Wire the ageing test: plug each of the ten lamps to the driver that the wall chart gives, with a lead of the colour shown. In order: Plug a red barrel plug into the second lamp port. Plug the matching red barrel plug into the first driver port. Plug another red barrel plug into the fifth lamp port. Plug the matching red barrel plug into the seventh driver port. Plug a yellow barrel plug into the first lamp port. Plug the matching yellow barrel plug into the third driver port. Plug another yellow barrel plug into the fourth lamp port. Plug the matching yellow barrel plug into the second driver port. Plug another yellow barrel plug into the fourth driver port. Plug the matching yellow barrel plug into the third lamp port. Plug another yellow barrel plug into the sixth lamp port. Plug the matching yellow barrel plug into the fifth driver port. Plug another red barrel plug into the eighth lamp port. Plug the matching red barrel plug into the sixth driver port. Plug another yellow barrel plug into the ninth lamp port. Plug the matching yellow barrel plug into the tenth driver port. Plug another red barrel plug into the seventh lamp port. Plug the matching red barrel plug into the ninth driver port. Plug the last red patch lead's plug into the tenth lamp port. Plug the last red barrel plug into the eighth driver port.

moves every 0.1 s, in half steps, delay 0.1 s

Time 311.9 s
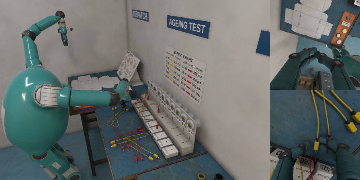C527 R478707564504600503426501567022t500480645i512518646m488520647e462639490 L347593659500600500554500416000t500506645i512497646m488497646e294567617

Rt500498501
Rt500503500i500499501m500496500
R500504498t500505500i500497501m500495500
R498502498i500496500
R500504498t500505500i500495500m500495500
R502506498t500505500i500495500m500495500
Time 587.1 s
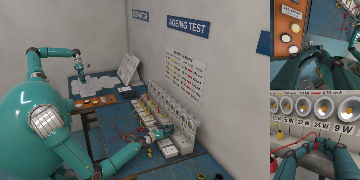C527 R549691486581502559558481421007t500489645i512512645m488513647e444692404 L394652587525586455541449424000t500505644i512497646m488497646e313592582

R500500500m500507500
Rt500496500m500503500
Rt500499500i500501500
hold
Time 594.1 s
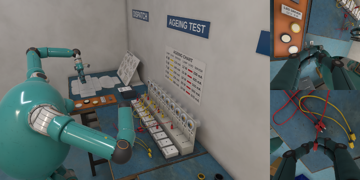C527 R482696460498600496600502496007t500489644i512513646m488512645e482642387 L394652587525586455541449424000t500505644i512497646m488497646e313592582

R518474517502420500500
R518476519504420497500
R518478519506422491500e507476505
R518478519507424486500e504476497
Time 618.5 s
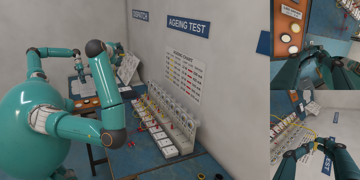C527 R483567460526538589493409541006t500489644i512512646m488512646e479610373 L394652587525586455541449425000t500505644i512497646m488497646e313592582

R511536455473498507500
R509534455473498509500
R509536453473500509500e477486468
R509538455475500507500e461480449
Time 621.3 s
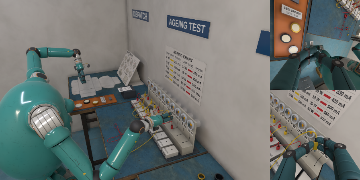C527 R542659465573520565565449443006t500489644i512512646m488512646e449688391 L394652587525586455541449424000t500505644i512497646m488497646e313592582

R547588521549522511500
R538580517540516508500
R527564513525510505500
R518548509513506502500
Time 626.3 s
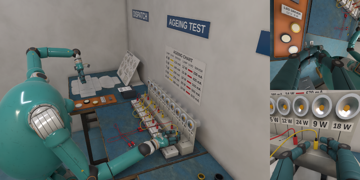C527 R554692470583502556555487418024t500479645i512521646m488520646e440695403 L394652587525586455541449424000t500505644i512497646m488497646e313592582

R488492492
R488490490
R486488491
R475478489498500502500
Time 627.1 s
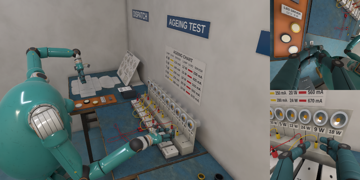C527 R542681464582513555557487419024t500479645i512521646m488520646e430699407 L394652587525586455541449424000t500505644i512497646m488497646e313592582

R418444469471500547500e553478449
R411456473467500551500e584462430
R405468474466500554500e595452453
R402488477464500554500e589452486
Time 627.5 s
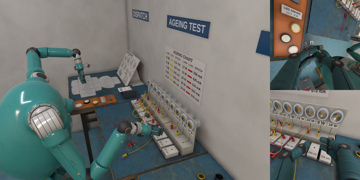C527 R524671456572551548561489421024t500479645i512521646m488520646e437695399 L394652587525586455541449424000t500505644i512497646m488497646e313592582

R400498481464500554500e587444487
R413508485467498549500e586428450
R428514488472498542500e585404414
R435524489473498540500e576392409
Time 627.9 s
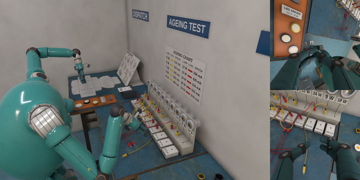C527 R504672452548582531564492424024t500479645i512521646m488520646e455683393 L394652587525586455541449424000t500505644i512497646m488497646e313592582

R430538487470498545500e564394432
R426552486467500551500e549410462
R432560487469500551500e534442485
R447562490474500544500e520466498
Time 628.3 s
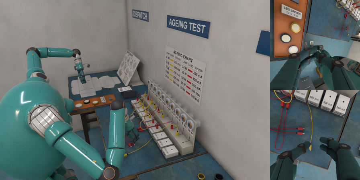C527 R488681448519598510566495425024t500479645i512521646m488520646e468663378 L394652587525586455541449424000t500505644i512497646m488497646e313592582

R464558495480500534500e512480500
R479546498488500523500e510480498
R489532498494500511500e507484495
R496518499e505488493
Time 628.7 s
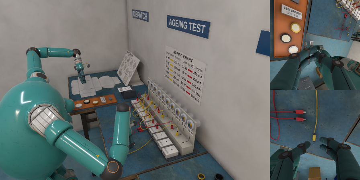C527 R481692446497600497566500425024t500479645i512521646m488520646e472657378 L394652587525586455541449424000t500505644i512497646m488497646e313592582

Re501492496
hold
hold
hold
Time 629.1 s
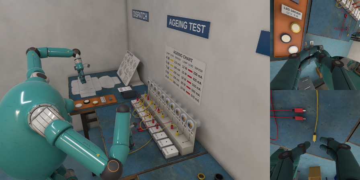C527 R480693446497600497566500425024t500479645i512521646m488520646e472655377 L394652587525586455541449424000t500505644i512497646m488497646e313592582

hold
R500512502e500496498
R498526502498498500500e501494496
R498538500498496500500e501492494
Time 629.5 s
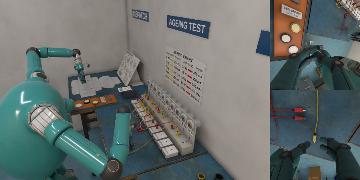C527 R480695447497600497566500425024t500479645i512521646m488520646e472655377 L394652587525586455541449424000t500505644i512497646m488497646e313592582

R500544500e502490491
R500540500500498500500e502486491
R500532500e499494496
R500524500e496502499
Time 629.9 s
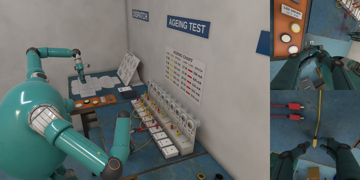C527 R480703447497600496568499427024t500479645i512521646m488520646e473653375 L394652587525586455541449424000t500505644i512497646m488497646e313592582

R498522500
R500514500
R500508500
hold
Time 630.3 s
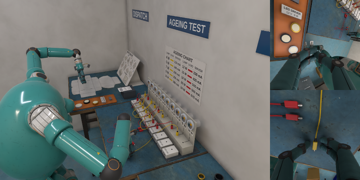C527 R480707447497600496568499427024t500479645i512520646m488520646e472654375 L394652587525586455541449424000t500505644i512497646m488497646e313592582

Rt500503499i500498500m500497499
Rt500506498i500495499m500495498
Rt500507498m500494498
Rt500506498i500494499m500495499
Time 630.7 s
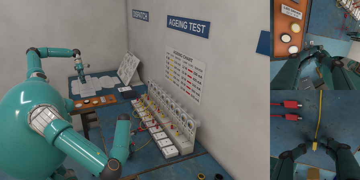C527 R480708446497600496568499427019t500482644i512519645m488517645e472654375 L394652587525586455541449424000t500505644i512497646m488497646e313592582

R498504502500500502500t500507498i500493499m500495499
Rt500506498m500495499
Rt500505499i500494499m500495499
R500502500t500504499m500495499
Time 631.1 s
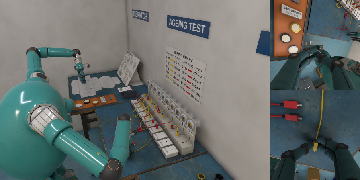C527 R480708447497600496568500426008t500488642i512514644m488513644e472654375 L394652587525586455541449424000t500505644i512497646m488497646e313592582

Rt500505499
Rm500495499
Ri500495499
Rt500506498
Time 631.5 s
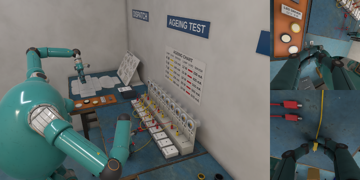C527 R480708447497600496568500427007t500489643i512513645m488512645e472654375 L394652587525586455541449424000t500505644i512497646m488497646e313592582

Rm500495498
Ri500494499m500494498
R498500500
R498494500
R500488500
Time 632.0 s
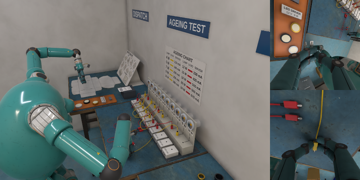C527 R480708447497600496568500427006t500489643i512512645m488512645e472654375 L394652587525586455541449424000t500505644i512497646m488497646e313592582

R500482500
R501482496500496500500
R502484491500492500500
R507478484500480502500
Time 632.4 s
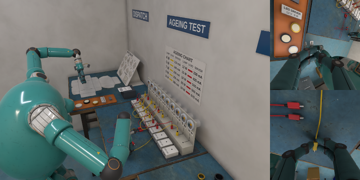C527 R480704446497600497569500427006t500488643i512512645m488512645e472653375 L394652587525586455541449424000t500505644i512497646m488497646e313592582

R508468480500462502500
R514462479500444502500
R518460478500430502500
R525462481502424500500
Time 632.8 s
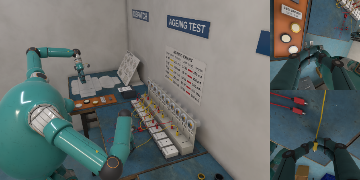C527 R482698443496600496585501448006t500488643i512512645m488512645e473647371 L394652587525586455541449424000t500505644i512497646m488497646e313592582

R527464484505422495500
R530466488506424489500
R533468489506426480500
R539470492510438469500
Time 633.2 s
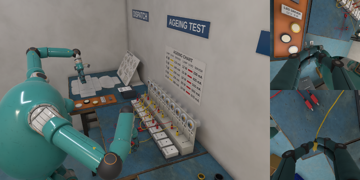C527 R488690439502600499600498502006t500488643i512512645m488512645e473638367 L394652587525586455541449424000t500505644i512497646m488497646e313592582

R546470495517454462500
R557470499524480456500
R564472502532506455500
R566476505543528461500
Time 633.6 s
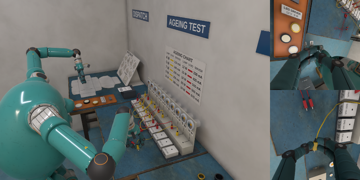C527 R497684438522597512591475533006t500488643i512512645m488512645e468629357 L394652587525586455541449425000t500505644i512497646m488497646e313592582

R567482509553542467500
R569488511558546472500
R570494513562544475500
R570498515567540477500
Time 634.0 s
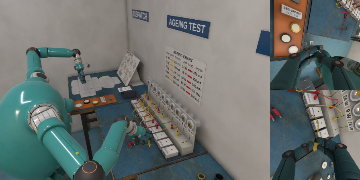C527 R512679440553579532583445500006t500488643i512512645m488512645e460632349 L394652587525586455541449425000t500505644i512497646m488497646e313592582

R570504515571536480500
R570514513574532481500
R568524513574528483500
R562534512573522486500
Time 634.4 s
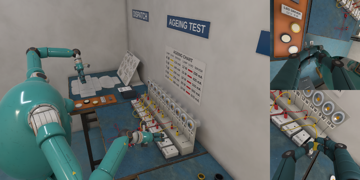C527 R530679444576545548565448445006t500488643i512512645m488512645e449660352 L394652587525586455541449424000t500505644i512497646m488497646e313592582

R553542512569516486500
R541546512555510489500
R531544510539506492500
R518532507522504496500
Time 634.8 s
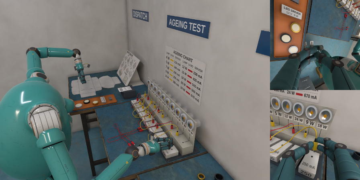C527 R541686448584513552554476419006t500488643i512512645m488512645e435686369 L394652587525586455541449424000t500505644i512497646m488497646e313592582

R507520505510502498500
R503508504
hold
hold
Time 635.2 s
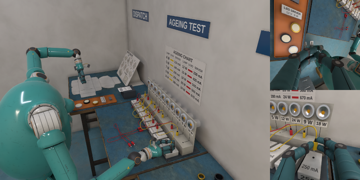C527 R544690449585506552552483416006t500488643i512512645m488512645e432691376 L394652587525586455541449424000t500505644i512497646m488497646e313592582

hold
hold
R500506500
R500512500
R502520500
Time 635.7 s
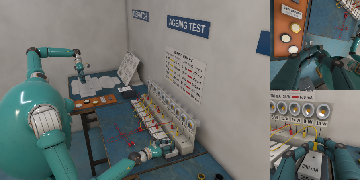C527 R544691449585506552552483416006t500488643i512512645m488512645e432691376 L394652587525586455541449424000t500505644i512497646m488497646e313592582

R502524498500500498500
R500522500
R500518500
R500512500
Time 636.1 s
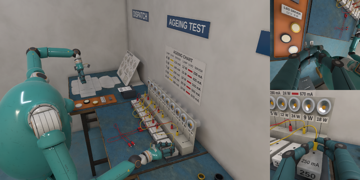C527 R544696449585505552552483416006t500488643i512512645m488512645e431692378 L394652587525586455541449424000t500505644i512497646m488497646e313592582

R500510500
hold
hold
hold
R500504498t500509497i500493498m500492498
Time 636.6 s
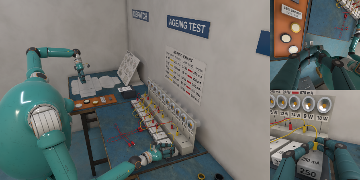C527 R544697449585505552552482416006t500488643i512512645m488512645e431692379 L394652587525586455541449424000t500505644i512497646m488497646e313592582

R498504498i500493497
R495506497m500492497
R496510499t500510496i500492497m500491497
R498518498
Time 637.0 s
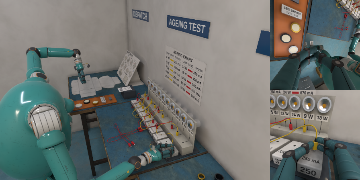C527 R543697448585505552552482416006t500489644i512512645m488512646e430692379 L394652587525586455541449424000t500505644i512497646m488497646e313592582

R500522498
R500524498
R502524498
hold
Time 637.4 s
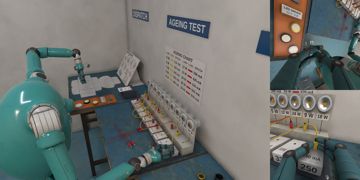C527 R543699449585504552552482416006t500489644i512512646m488512646e430693380 L394652587525586455541449424000t500505644i512497646m488497646e313592582

R500516498
R500510498
R500502498
R500502498
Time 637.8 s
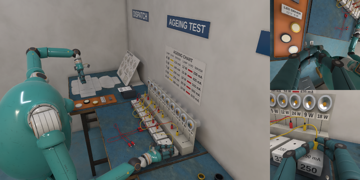C527 R543699449585504552552482416006t500490644i512512646m488512646e430693380 L394652587525586455541449425000t500505644i512497646m488497646e313592582

R500502498
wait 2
Rt500510496i500491497m500490496
Rt500505497i500495498m500494497
Rt500497500i500503500m500502499
Rt500491501i500508501m500507500
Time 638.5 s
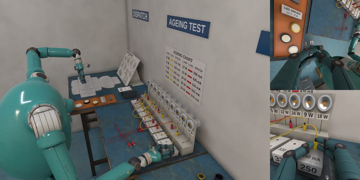C527 R543699449585505552552483416006t500489644i512512646m488512646e430693379 L394652587525586455541449424000t500505644i512497646m488497646e313592582

Rt500490502i500508501m500508501
Rt500492502i500507501m500507501
Ri500503500m500503500
Rt500499500m500501500
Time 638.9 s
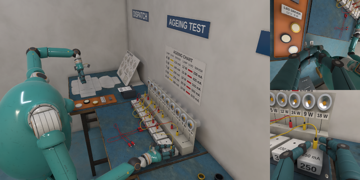C527 R543699448586505552552483416021t500481645i512518646m488518647e430693379 L394652587525586455541449424000t500505644i512497646m488497646e313592582

hold
hold
R498498498
R493496495
R488496492
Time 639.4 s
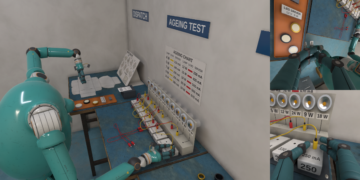C527 R543699448585505552552483416024t500479646i512520646m488520647e430693379 L394652587525586455541449424000t500505644i512497646m488497646e313592582

R486494493
R484490493
R475478489496500501500
R464462485488498502500e490480451
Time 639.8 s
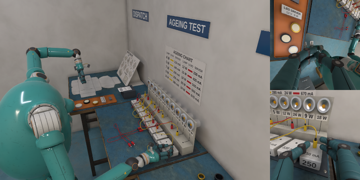C527 R540697447586505552552483416024t500479646i512520646m488520647e427693377 L394652587525586455541449424000t500505644i512497646m488497646e313592582

R454448485474496505500e505458424
R447438490461496508500e529434409
R443434501445492513500e563404408
R444438513436486515500e595378424
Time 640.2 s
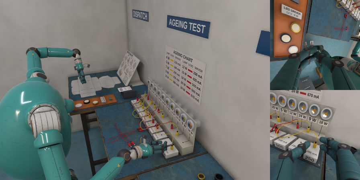C527 R529685443584521550555467423024t500479646i512520646m488520647e428684362 L394652587525586455541449424000t500505644i512497646m488497646e313592582

R442448524430482518500
R439458531431478520500
R436468535431472522500
R434478538433468523500
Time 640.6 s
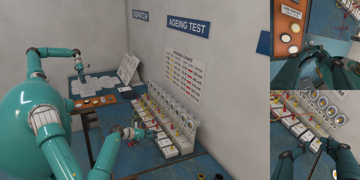C527 R516675448572555542569443456025t500479646i512520646m488520647e450658352 L394652587525586455541449424000t500505644i512497646m488497646e313592582

R435490542438464525500
R438500545440462528500
R440510547443458530500
R442520548447454533500
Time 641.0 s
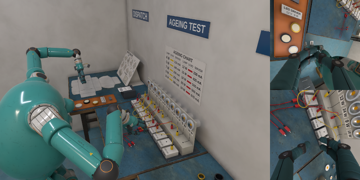C527 R502675456550582527585447503025t500479646i512520646m488520647e470643365 L394652587525586455541449424000t500505644i512497646m488497646e313592582

R446530545454450534500
R450540545458450535500e538496588
R458550537464454536500e529492576
R467552531470458533500e523492563
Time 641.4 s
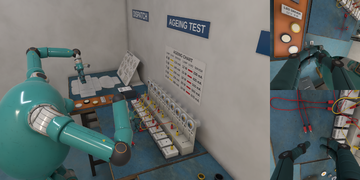C527 R489682465521597509585477548025t500479646i512520646m488520647e481642385 L394652587525586455541449424000t500505644i512497646m488497646e313592582

R478548521479468527500e515492544
R486540513487480517500e505498527
R495528505494490509500
R496516503
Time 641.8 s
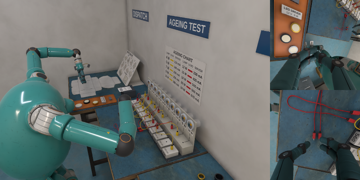C527 R485692468504600497575499566025t500479646i512520646m488520647e484641395 L394652587525586455541449424000t500505644i512497646m488497646e313592582

hold
R500502502
hold
hold
R498512498t500503500i500497500m500497500
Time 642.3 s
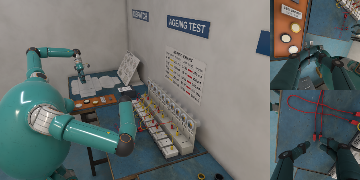C527 R484694468503600496574500567025t500479646i512520646m488520647e484642396 L394652587525586455541449424000t500505644i512497646m488497646e313592582

R495526497500498500500t500504499i500498499m500497499
R493538497t500502500i500498500m500498500
R493542497t500504499i500497499m500497499
R496538499t500500501i500499500m500500501
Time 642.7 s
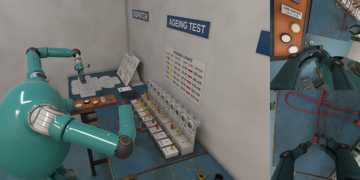C527 R483700468503600496574501568019t500482645i512518646m488518646e483644395 L394652587525586455541449424000t500505644i512497646m488497646e313592582

R498528498t500503499i500498500m500498500
R500516500t500498501i500500501m500501501
R502510502t500499500
R507506505m500501500
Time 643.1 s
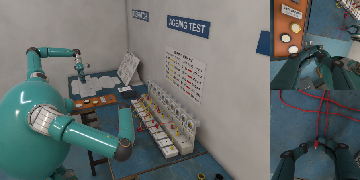C527 R483705468503600496574500568016t500483645i512517646m488517647e482647395 L394652587525586455541449424000t500505644i512497646m488497646e313592582

R509506506t500499500
R507510505
R502514500
R497516496m500505502
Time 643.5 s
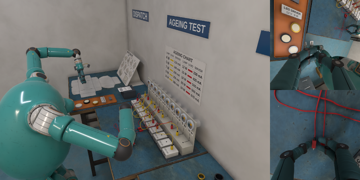C527 R484706469503600497574500568017t500481645i512517647m488513645e482648396 L394652587525586455541449424000t500505644i512497646m488497646e313592582

R497518496m500507503
Rm500509504
R497516496i500501500m500510505
Rm500512505
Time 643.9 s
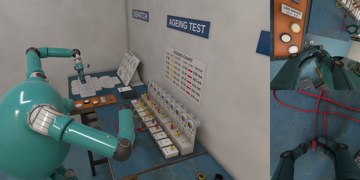C527 R484706469504600497574499568016t500481645i512517647m488512644e482648396 L394652587525586455541449424000t500505644i512497646m488497646e313592582

Rm500513505
R497514496m500514506
R498508498m500515506
R500500498m500515506
